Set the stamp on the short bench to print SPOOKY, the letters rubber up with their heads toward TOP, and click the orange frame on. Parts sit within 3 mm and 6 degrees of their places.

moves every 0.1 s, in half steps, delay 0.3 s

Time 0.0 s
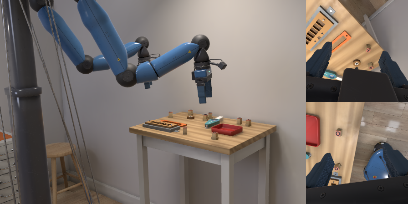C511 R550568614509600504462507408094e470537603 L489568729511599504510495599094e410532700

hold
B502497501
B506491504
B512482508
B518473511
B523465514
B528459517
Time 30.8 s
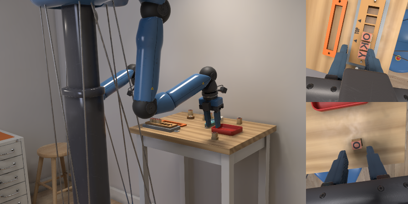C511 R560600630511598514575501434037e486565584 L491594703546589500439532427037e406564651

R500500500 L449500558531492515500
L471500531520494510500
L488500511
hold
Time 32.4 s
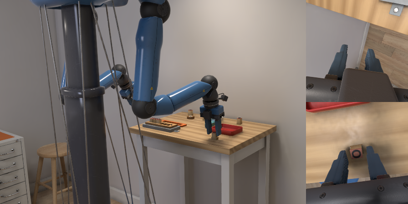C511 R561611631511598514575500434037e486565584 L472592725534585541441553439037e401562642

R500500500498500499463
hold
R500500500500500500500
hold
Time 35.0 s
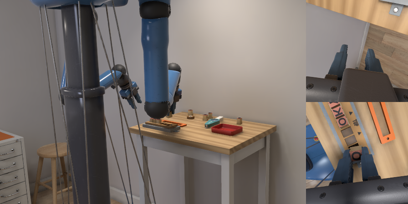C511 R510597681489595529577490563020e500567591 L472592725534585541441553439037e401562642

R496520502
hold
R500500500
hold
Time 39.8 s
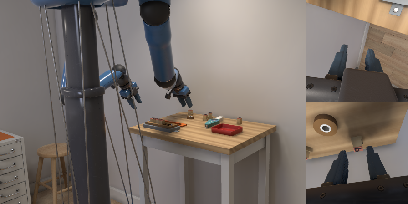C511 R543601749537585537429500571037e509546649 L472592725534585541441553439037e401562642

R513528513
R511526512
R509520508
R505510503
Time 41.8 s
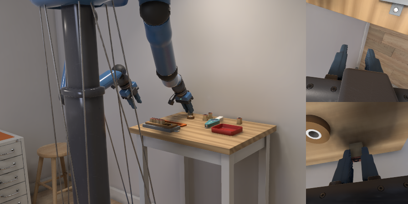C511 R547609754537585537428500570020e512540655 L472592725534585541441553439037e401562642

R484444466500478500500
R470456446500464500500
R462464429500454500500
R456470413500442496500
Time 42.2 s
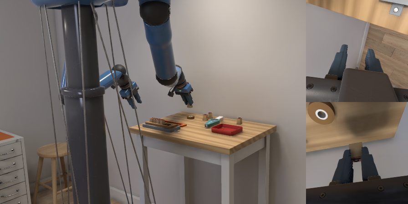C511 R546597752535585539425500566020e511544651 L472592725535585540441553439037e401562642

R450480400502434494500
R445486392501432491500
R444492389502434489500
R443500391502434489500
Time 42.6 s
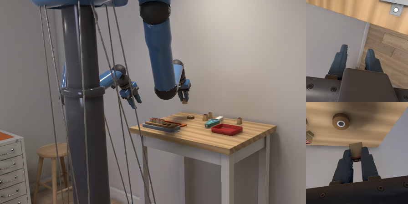C511 R535589732516584552404502526020e508560626 L472592725535585540441553439037e401562642

R445506392501432491500
R443512391500430496500
R443518391501430503500
R445526397502432508500
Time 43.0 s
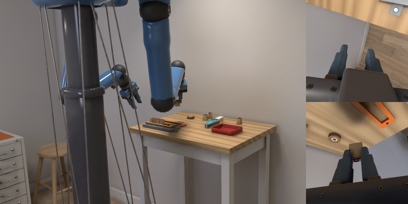C511 R523588707495583556403510476020e503566603 L472592725535585541441553439037e401562642

R451534412503442511500
R467542444505462510500
R482548472507480507500
R492544490505492503500
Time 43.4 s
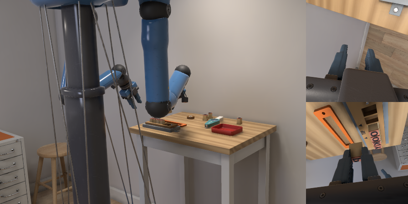C511 R511593686466581548425508434020e498567588 L472592725535585541441553439037e401562642

R497532498503498499500
hold
R500502500
R500500500
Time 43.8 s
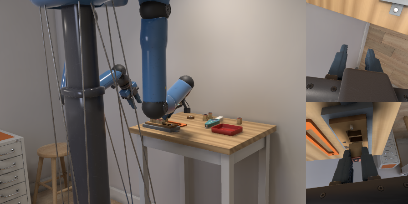C511 R508602682459578547432508427020e496566584 L472592725534585541441553439037e401562642

hold
R500502500
R502506501
R503508499
R502506497498500499500
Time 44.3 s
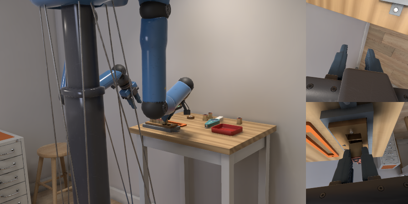C511 R508603682459578548432509427020e496566584 L472592725534585541441553439037e401562642

R500504496494500498500
R499504502486500496500
R500506504482500495500
R500508504483500497500
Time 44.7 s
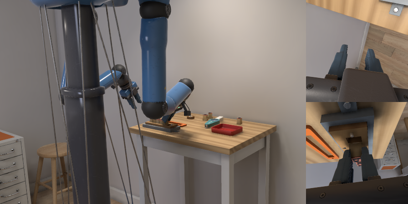C511 R509604682460579546432508427020e496566584 L472592725534585541441553439037e401562642

R500508504489500498500
R499508502494500498500
R500508500
hold
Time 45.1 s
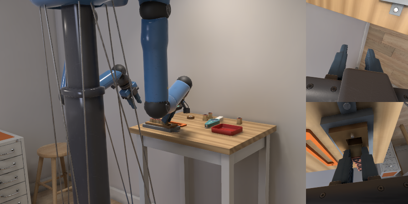C511 R509606683462585537432501427020e498567588 L472592725534585541441553439037e401562642

hold
R500500500500500500517
hold
hold
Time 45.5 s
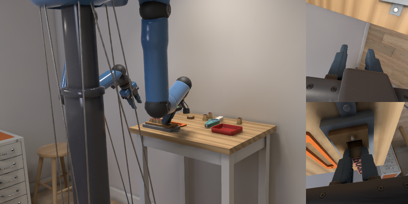C511 R509607683462585536432501427020e499567589 L472592725535585541441553439037e401562642

hold
hold
R500484500
R502466501
R529458506504504486500
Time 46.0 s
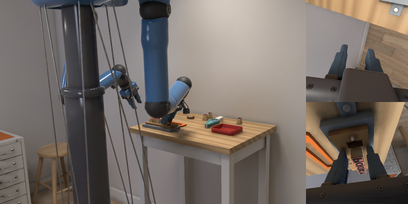C511 R509607683462585536432501427037e499567589 L472592725534585541441553439037e401562642

R568460517510508466500
R598470521511510453500
R616480526511512445500
R623488526506512445500
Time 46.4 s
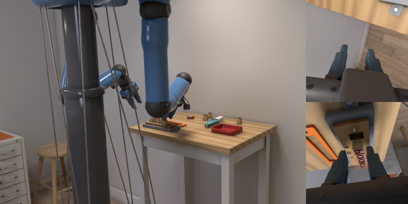C511 R513600684470587539431508428037e499567590 L472592725535585541441553439037e401562642

R623492526499510450500
R623496523488510455500
R622500520480510461500
R619504518471510467500
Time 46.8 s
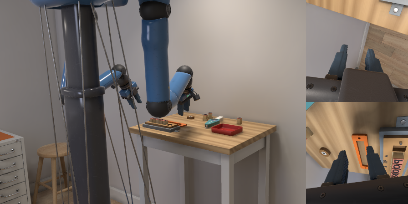C511 R535596688504589545433536435037e500567593 L472592725535585541441553439037e401562642

R617508517464508475500
R615512513456508484500
R613514512450510490500
R598514510451510495500
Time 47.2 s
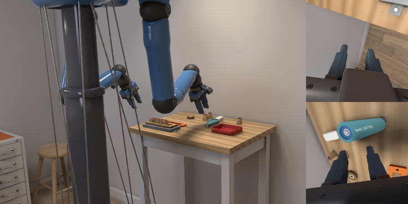C511 R565596693535590527441543432037e510564612 L472592725534585541441553439037e401562642

R578512507455508500500
R565510506458508502500
R556506505466508502500
R546504503472506504500
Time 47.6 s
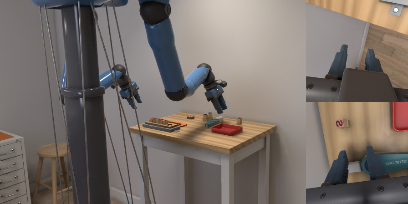C511 R588600696541591492438521424037e525552634 L472592725534585541441553439037e401562642

R526502500482502503500
hold
R500500500
hold
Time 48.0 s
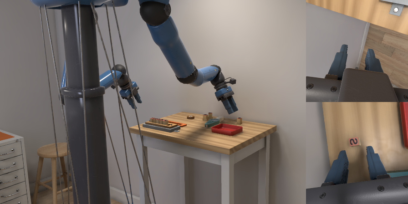C511 R599601696537587468434500425037e536537649 L472592725534585541441553439037e401562642

hold
R505512496501502498500
R513526491
R515530488
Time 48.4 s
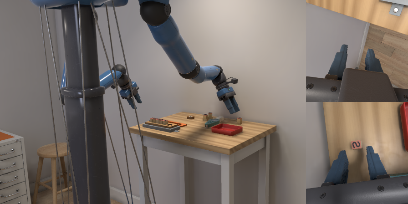C511 R600601696538587467434500424037e536537649 L472592725535585541441553439037e401562642

R514528490
R511526490
R508520491
R503512495
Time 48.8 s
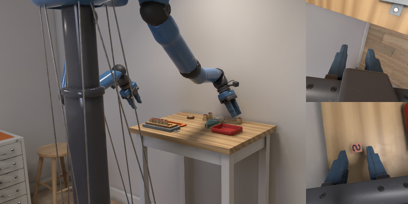C511 R602606695538586467434500425037e537536649 L472592725534585541441553439037e401562642

hold
R500498500
R500498500500500500463
hold
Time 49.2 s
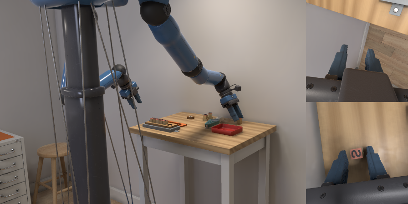C511 R603610693538586467434500425037e539535649 L472592725534585541441553439037e401562642

R500500500
hold
hold
R500500500
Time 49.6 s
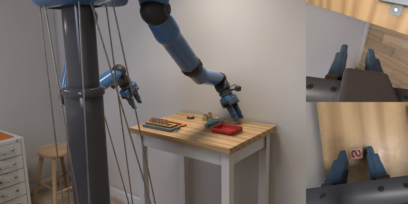C511 R604610693538586467434500425036e539535649 L472592725534585541441553439037e401562642

hold
hold
R500478500
R500458500503502499500
R489448498510510495500
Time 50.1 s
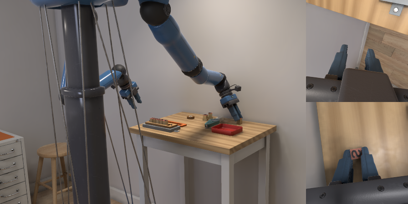C511 R604610693538586467434500425020e539534650 L472592725535585541441553439037e401562642

R479446496520516491500
R465456495534526488500
R455474493548538483500
R446486492558548482500
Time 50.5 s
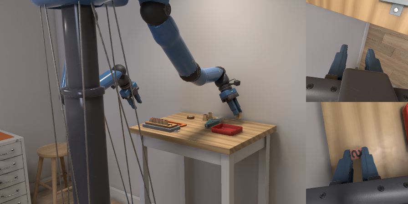C511 R601600693539588472429509430020e534543643 L472592725534585541441553439037e401562642

R439490492564552488500
R436490493569554496500
R432492492569558503500
R430492491566560511500
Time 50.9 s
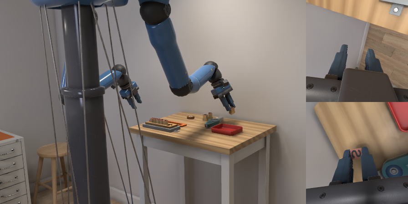C511 R592595692544590493416538461020e525554632 L472592725534585541441553439037e401562642

R428494490562560518500
R426496489558560527500
R426496489554560534500
R426498489550560541500
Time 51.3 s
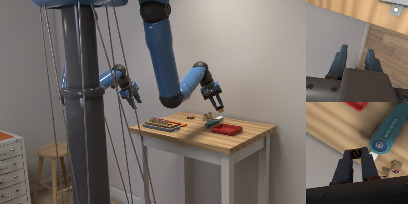C511 R575593690542588522411536529020e511564611 L472592725535585541441553439037e401562642

R425500488547560546500
R423500487541558552500
R421500486535558557500
R424502485527558562500
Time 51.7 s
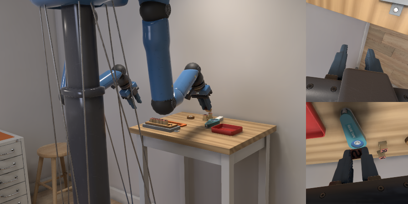C511 R560593688532587537427498569020e505566601 L472592725535585541441553439037e401562642

R424506485518556566500
R424508485511556569500
R424508483502554572500
R424508483494552574500
